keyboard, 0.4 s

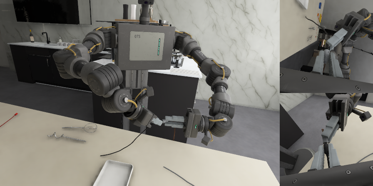R 86 328 539, 71 57 42, 50 0 -86, 12. L 130 337 556, -100 0 8, 0 -100 0, 14. Base. Camera 476, 2 37 93, 100 -5 0

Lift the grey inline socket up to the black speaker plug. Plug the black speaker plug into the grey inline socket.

R> d9 w5 x12 L> x14
